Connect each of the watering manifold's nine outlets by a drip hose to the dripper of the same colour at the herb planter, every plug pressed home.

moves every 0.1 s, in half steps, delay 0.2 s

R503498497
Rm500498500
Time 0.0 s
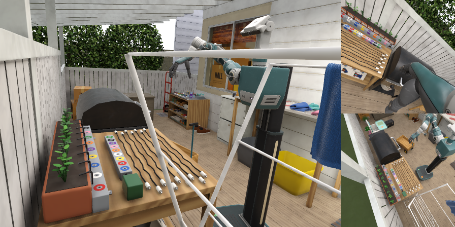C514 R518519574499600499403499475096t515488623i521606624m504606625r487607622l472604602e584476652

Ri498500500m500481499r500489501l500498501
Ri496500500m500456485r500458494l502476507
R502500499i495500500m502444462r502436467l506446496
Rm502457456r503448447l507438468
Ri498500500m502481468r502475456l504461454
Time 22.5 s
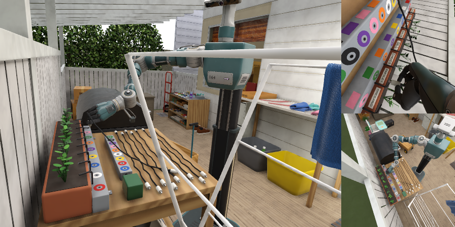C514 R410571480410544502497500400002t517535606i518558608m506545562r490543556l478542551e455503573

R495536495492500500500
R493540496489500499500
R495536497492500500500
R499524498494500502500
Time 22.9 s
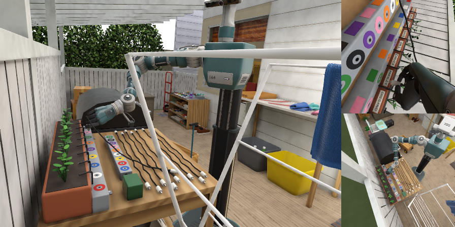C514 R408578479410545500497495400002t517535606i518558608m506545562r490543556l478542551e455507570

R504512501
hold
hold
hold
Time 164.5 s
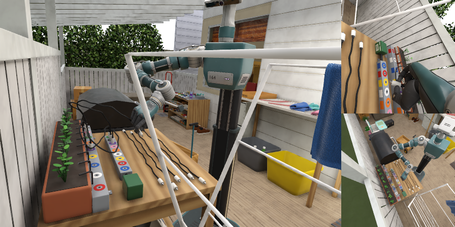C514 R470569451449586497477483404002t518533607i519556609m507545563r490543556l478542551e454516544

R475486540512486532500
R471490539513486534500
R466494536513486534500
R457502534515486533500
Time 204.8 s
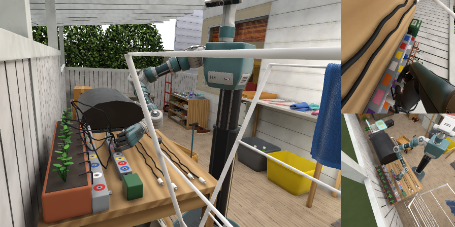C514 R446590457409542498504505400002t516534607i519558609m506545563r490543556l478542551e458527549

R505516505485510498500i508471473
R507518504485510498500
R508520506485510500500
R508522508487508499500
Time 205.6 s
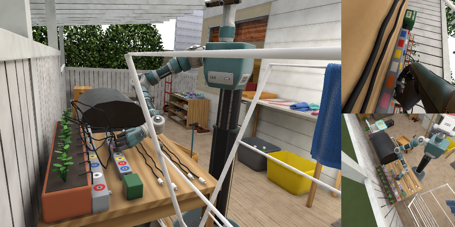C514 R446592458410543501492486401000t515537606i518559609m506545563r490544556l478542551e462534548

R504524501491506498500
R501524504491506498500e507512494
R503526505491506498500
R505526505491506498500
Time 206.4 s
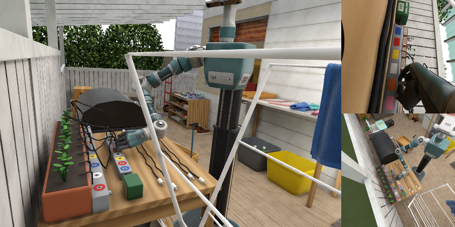C514 R446593458410543501485471406000t511539605i518561609m506545563r490544556l478542551e464537547

hold
hold
R502510499513494501500t511525481i508470476
R499498498523488502500t509517488i505476483m500499503r500498502l500499501
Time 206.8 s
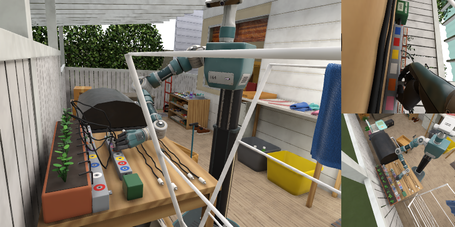C514 R446593458410543501485471406000t511539605i518561609m506545563r490544556l478542551e464537547

R499496496528486503500t507503499i502492494m500498507r500499503l501498505
R501498498528484505500t505493501i500504498m500500508r500497509l501498507
R510498499527484507500t504492502i499506499m500501507l501499504
R518494499522484507500t503492502i498507500m500500506
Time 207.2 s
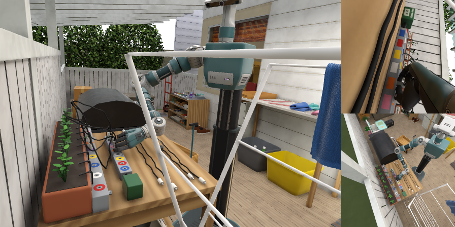C514 R446593458409542500494488401001t515535605i519559608m506543569r490542560l478540555e461533548

R538484494513490503500t502493501i499504500r500500502l500500502
R552472493t501498500i500501500m500500502r500500502l500500502e498496484
R555450490496506493500t500501499i500499500r500500501
R545430490490512484500
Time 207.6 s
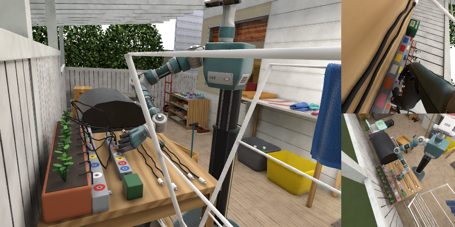C514 R452590457408539498502499400013t518527607i517566607m506543574r490540565l478540558e460531546

R535426491486516477500t499502500l501499501
R529434490485518475500
R526444483483518474500
R528454474482518472500e499496473
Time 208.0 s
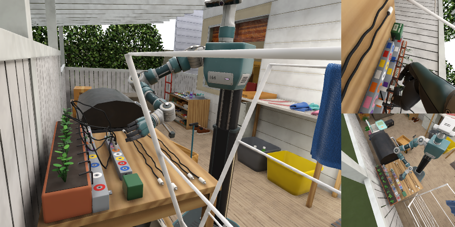C514 R460576455415553503491490401010t518529606i518565608m506544574r490540566l479539560e460530545

R529464468482518472500
R530474463483518474500
R529482461483520474500
R529488459483520474500
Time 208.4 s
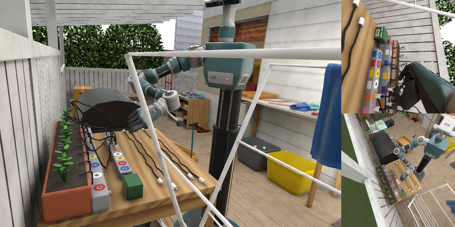C514 R466569449428570505475481405010t517530607i518565608m506544574r490540566l479539560e460531538

R526492458482518472500
R526494458482518472500
R527496460483518474500
R527500462483518474500e519516468
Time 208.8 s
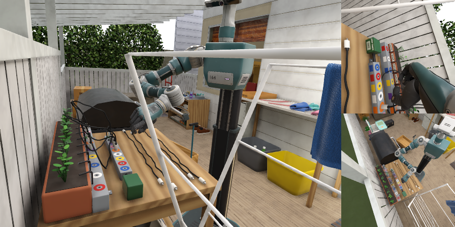C514 R472567440445584504458477412010t517530607i518565608m506544574r490540566l479539560e464535530

R529502461483518474500e519516470
R529504461482518472500e522518472
R532510463482518472500
R532512465483518474500
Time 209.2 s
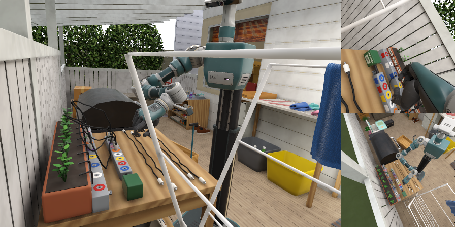C514 R478568431464593499442477422010t517530607i518565608m506544574r490540566l479539560e469539523

R533516469483518474500
R536518470483518474500
R539524473482518472500
R539528475482520472500
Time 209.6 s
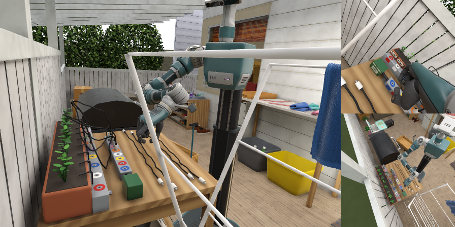C514 R486572424483598491428481433010t517530607i518565608m506544574r490540566l479539560e475545519

R540532479483520474500
R542536481483518474500e533528500
R545542482483518474500
R547546483483518474500
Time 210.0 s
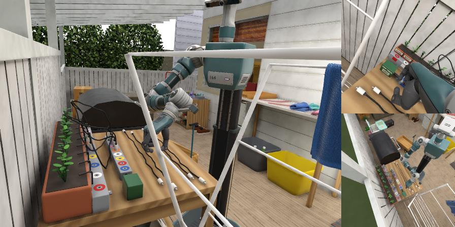C514 R494579419501598479416489446010t517530607i518565608m506544574r490540566l479539560e483552518

R551548482484516477500
R549548483487512481500
R543544484493508489500
R536534488
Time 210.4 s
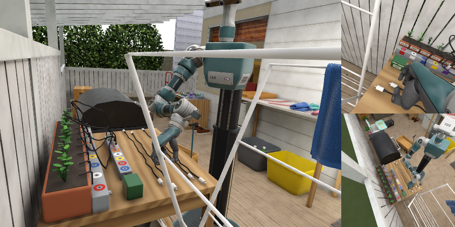C514 R505589414515593467410499457010t517530607i518565608m506544574r490540566l479539560e492559519

R523520494
hold
hold
hold
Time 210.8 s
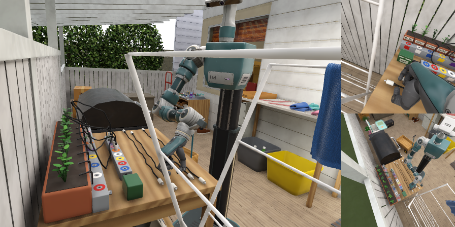C514 R509594413516593466409500458010t517530607i518565608m506544574r490540566l479539560e496561518

R504508491499498502500
R503520481497496503500e499496490
R506532474495494505500
R504538476494492508500
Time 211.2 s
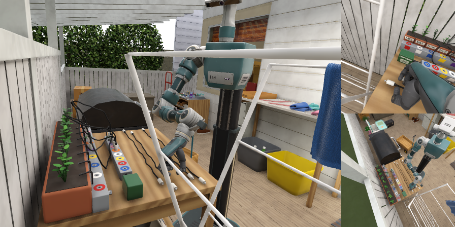C514 R510596411515593466410499457010t517530607i518565608m506544574r490540566l479539560e496560517

R504536484494494508500
R503526495
R504512499498498501500
R502510501
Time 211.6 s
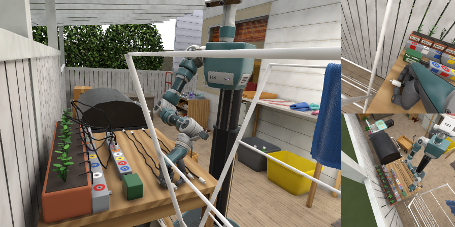C514 R510602407512592463412493454010t517530607i518565608m506544574r490540566l479539560e498561516

R500508500500500500500
hold
Rr500501501
Ri500499500
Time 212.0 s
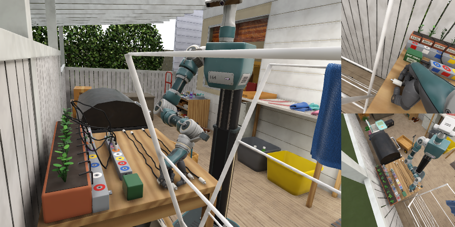C514 R510603407512592462412493453010t518530606i518565608m506544574r490540566l479539560e498561516

Rt500503501i501495500
Rt500504501
Ri501495500
Ri500495500
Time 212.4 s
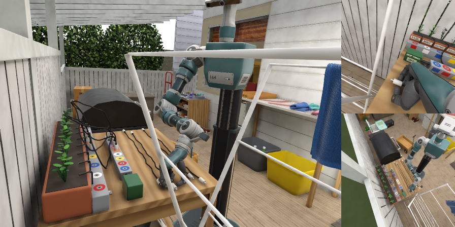C514 R510603407513592462412493453006t518531606i518561608m506544574r490541567l479539560e498561516

Rt499502500i500495500
Rt499499500i500499499r500500499
Rt500505497i501495496m500500498r500500497l500501498
Rt500510495i502490493m500500497l500500497
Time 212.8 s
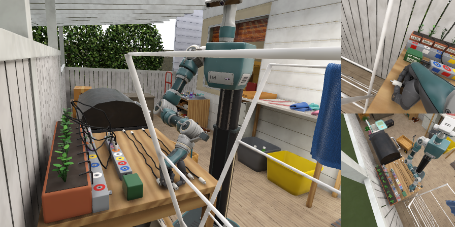C514 R510603407513592462412493453003t518533606i518558608m507544574r490541566l479539560e498561516

Rt500512494i502489493m500500497r500500497
R501502502t500512495i502488494m500500497r500500497l501500497
Rm500500497r500500497
Rm500500497r500500497l501501498
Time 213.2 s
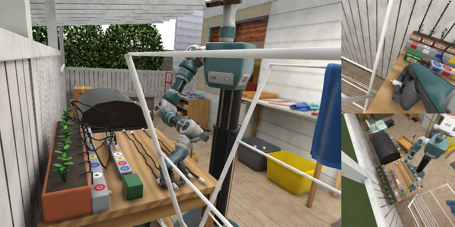C514 R510603407513592462412493453001t518534605i519557606m507544571r490541563l479539557e498561516

Rm500500497r500500497l500500498
hold
R501502502t501512494i503488493m500500497r500501497l500500498
R501482502
R500454500503498503500m500500497l500501498
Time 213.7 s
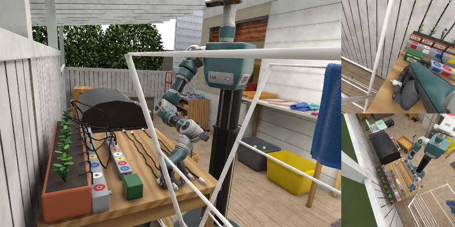C514 R510603407513592462412493453001t518535605i518557607m507544567r491541559l479539553e498561516

R498428499507492513500t500509496i502490496m500500497r499501498e474478480
R494420502512486522500t500505498i501494498e466468472
R486424504516482529500m500501498l500501499e464464472
R480434503518480528500r500501499e466462474
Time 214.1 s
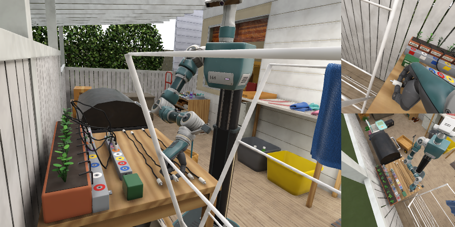C514 R509590407507594467415488448001t518534606i519557608m507544563r490542556l479540552e494557513

R474442503518480528500e465462478
R470448504516480529500l500501500e464462481
R466454505516480531500
R466458503518480530500
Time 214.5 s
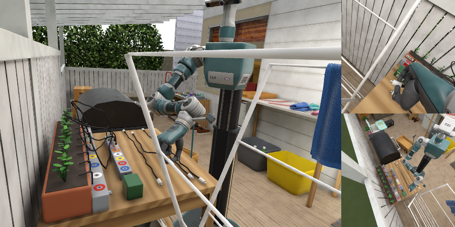C514 R502578408490597479427478435002t518534606i518557608m507545562r490543556l478541551e486550509

R466460503518480528500
R466462503516480529500
R464466503516480529500
R463468501516480529500
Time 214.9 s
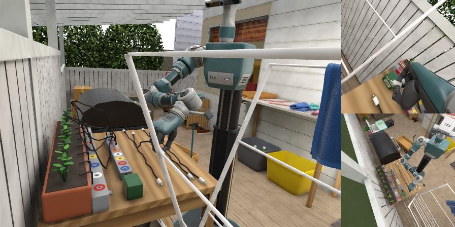C514 R494569409471595488443473422002t518534606i518557608m507545562r490543556l478542551e480542506

R463470499516482529500
R460474498516482529500e472458497
R458478497516480531500
R455480495516480531500
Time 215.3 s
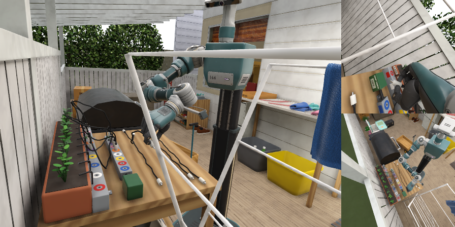C514 R484563410453588494460472412002t518534606i518557608m507545562r490543556l478542551e474534506

R455484493518480528500
R454486489518480528500
R453492487516480529500
R451498486516482529500
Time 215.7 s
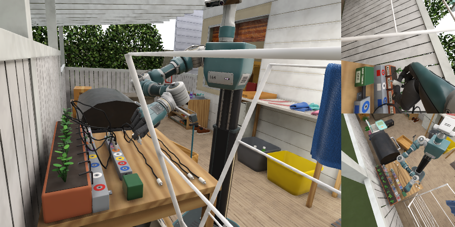C514 R473559408435576496479478405002t518534606i518557608m507545562r490543556l478542551e469527506

R450500484516482529500
R448502483516480529500
R444508482516480529500e488476501
R439512481516480529500e489476499
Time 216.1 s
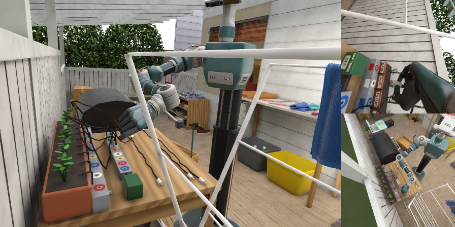C514 R461559405421561495497487401002t518534606i518557608m507545562r490543556l478542551e466522507

R443524480513482526500i501494496
R450538482512484522500t500507496i501492495
R468548490508490514500t500505497i501494496
R485548498t500507497i501493496
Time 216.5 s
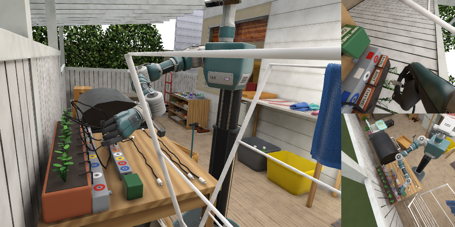C514 R448563400412546490511498401002t518534606i518557608m507545562r490543556l478542551e465520506

R498532501
Rt500505498i501494497
hold
hold
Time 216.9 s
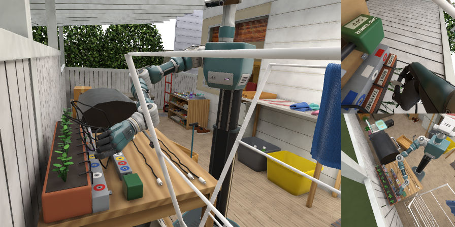C514 R446570400411544489512500401002t518534606i518557608m507545562r490543556l478542551e467523506

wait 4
R500510500501500502500
R499526498501500504500
R499542498500500506500
R499548498500500508500
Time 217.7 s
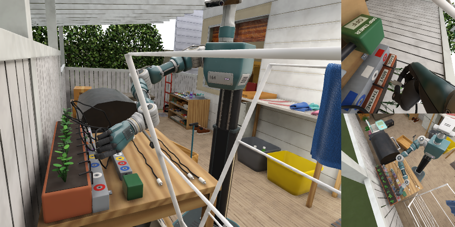C514 R445571400411543489512500401002t518534606i518557608m507545562r490543556l478542551e468524506

R500542500e517516487
R502528499501500504500
R502512499
hold
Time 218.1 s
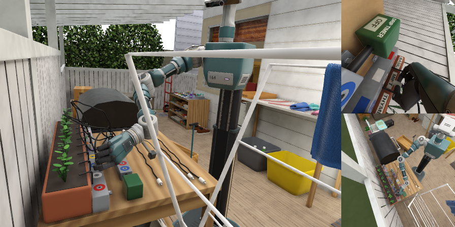C514 R445580399409539489512501401002t518534606i518557608m507545562r490543556l478542551e471528504

hold
R502500499498500501500t500506497
R502502499496500501500t500507496i501493496
R504506501t501509496i502491496
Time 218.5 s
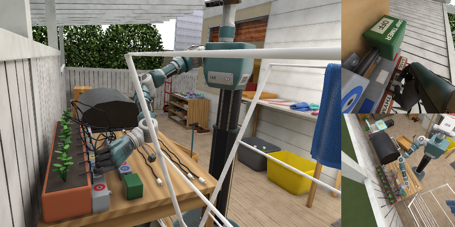C514 R445582399408539489512501401002t518534606i518557608m507545562r490543556l478542551e472529503

R504508501
R502508499
R501508502
R503508503t501510495i501490494
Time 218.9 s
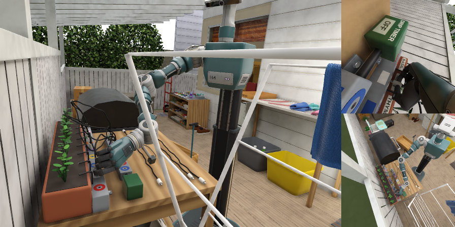C514 R445583399408538489512499401002t518534606i519557608m507545562r490543556l478542551e473530503

R504510507t502512494i502488493
R503510505500500500500t502514493i502486492
R502510506t503516492i503485491
R501510504500500500500t503517490i502483489
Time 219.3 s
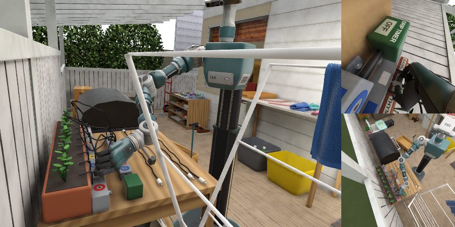C514 R445583399408538488512499401002t517534606i519557608m507545562r490543556l478542551e473530503

Rt504518489i503482488
R499508504
Rt504518490
hold
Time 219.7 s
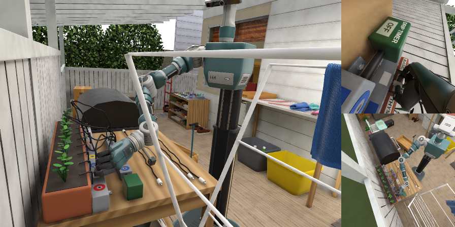C514 R445584399408538488512498401001t517535606i518557608m507545562r490543556l478542551e473531504

hold
R503508503498500501500
R501512504491500498500t505525484i506476482m500500501
R502518506482500496500t506528480i507474478
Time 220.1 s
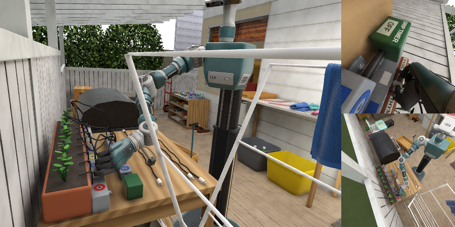C514 R445584399408538488512498401001t517535606i518557608m507545562r490543556l478542551e473531504

R500522508479500497500t506529479i507473477
R503524510479500497500
R506526507482500496500t506528479i507472477
R509528502485500498500
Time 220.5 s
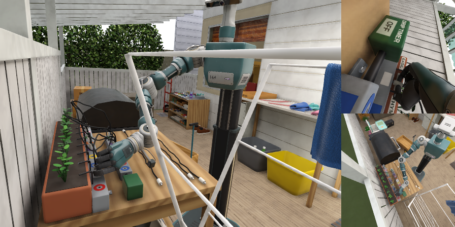C514 R444585400409538483512485402000t516536606i518558608m507545563r490543556l478542551e474534507

R508528498487500499500
R503528497489500499500
R500526500489500499500
R500524506489500497500
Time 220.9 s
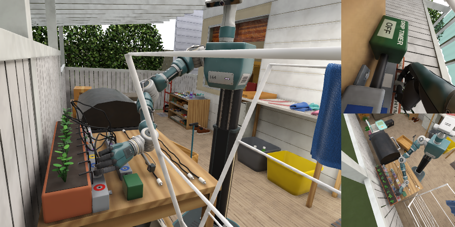C514 R445586399409537479512473404000t512537605i518559608m507545563r490543556l478542551e476537507

R500526506489500497500
R502528506489500499500
hold
hold
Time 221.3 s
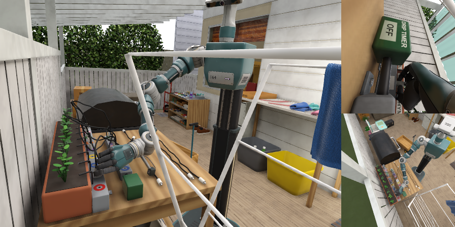C514 R444587399410536475511464407000t510538604i518558608m507545563r490543556l478542551e477539507

R504524507
hold
R503522505504500499500t512525481
R503508503513500501500t511518488i505477485m500499502r500499502l500499501
R502494499521500501500t509504498i502492495m500500506r500498507l501498505
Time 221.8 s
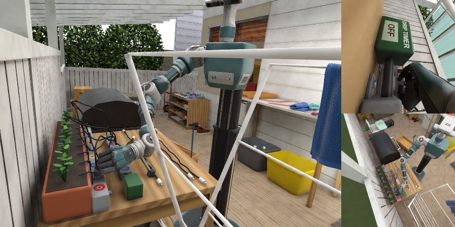C514 R444587399410535475511463408000t509539604i518559608m507545563r490543556l478542551e477540507

R502492499526498504500t506493502i499505499m500498508r500498506l501497506e484476494
R504496501528498505500t507491503i499507500m500499508l501498506
R509496502528500505500t507491503i498508500r500500502l500499504
R521490503523500502500t504495501m499500503r500500502l500500502
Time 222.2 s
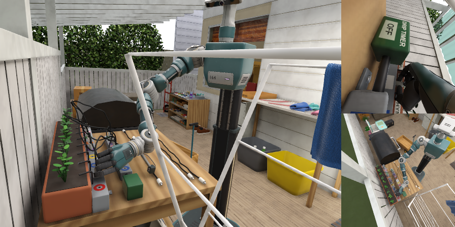C514 R444587399409538480512479403005t515533606i518562607m507543571r490541562l479539557e474536507

R536480505513500501500t501499499i500501500r500500502l500500502
R552470507506500500500t499501499m500500501r500500502
R555444506507496496500i500498500r500500502
R552416507513490488500t499501500e463452510
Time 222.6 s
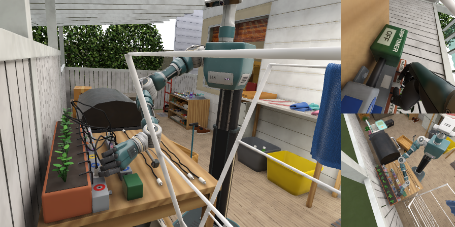C514 R451583400409539485513490401011t518528607i518566607m506543574r490541564l478539559e473533506

R540410518518486483500e451434519
R534420535524482479500
R528444553525480479500
R524464568525480477500
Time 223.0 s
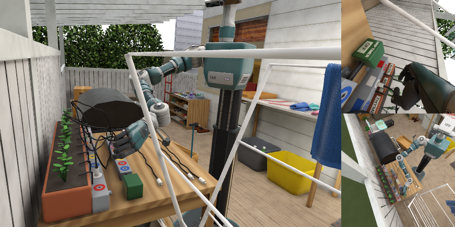C514 R460567404415550482522501402010t517529607i518565607m507543574r490540566l478539560e464522511

R520482575525482477500
R515492575525482477500
R514502571525480477500e473456555
R512504569525480477500
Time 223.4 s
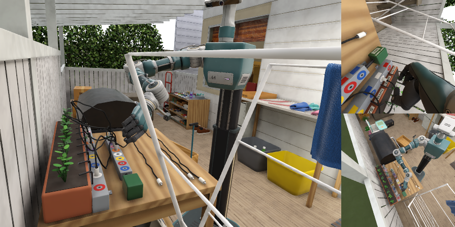C514 R465563419427566481536514408010t517529607i518565607m507543574r490540566l478539560e456512523

R511504567525482477500
R511506565525482477500
R511506565525482477500
R511506565525482477500
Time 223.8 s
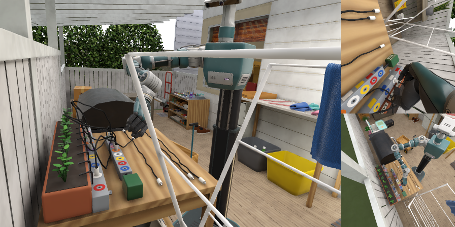C514 R467565433442580485552522418010t517529607i518565607m507543574r490540566l478539560e452504534

R510506563525482477500
R510506563525482477500
R510506563525480479500
R510506563525480479500
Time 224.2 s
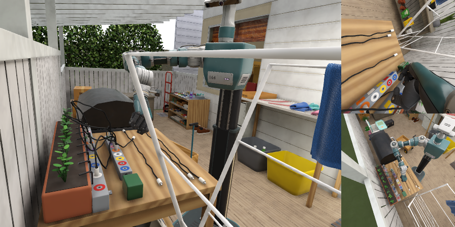C514 R470566447457590493567526430010t517529607i518565607m507543574r490540566l478539560e450500542

R510506563525482477500
R510506563525482477500
R513506565525480479500e500496516
R513506565525480479500e500498516
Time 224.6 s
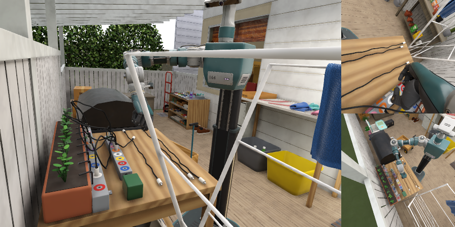C514 R472568461472596504580526445010t517529607i518565607m507543574r490540566l478539560e450499548

R513506567525482479500e501502512
R512508569525482477500e502506514
R508510570525482479500
R507514573525480479500
